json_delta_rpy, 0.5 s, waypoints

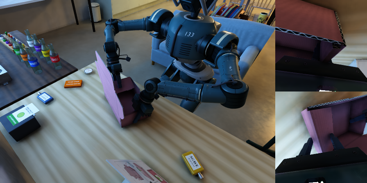R 472 -90 66, 14 46 -88, 15 87 48, 59. L 524 136 23, 42 -8 -91, 18 98 0, 9. Base. Camera 824 527 671, -46 -57 -68, -79 61 2

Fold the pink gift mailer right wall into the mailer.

{"right": {"position": {"x": 14.4, "y": -12.2, "z": -21.9}, "rotation": {"roll": -27.2, "pitch": -13.3, "yaw": -1.9}, "grip": 0.00}, "left": {"position": {"x": -1.0, "y": -1.8, "z": -12.0}, "rotation": {"roll": -0.5, "pitch": -0.1, "yaw": -0.1}, "grip": 0.00}, "base": {"forward": -0.4, "left": -0.3, "turn_left": 0.0}}
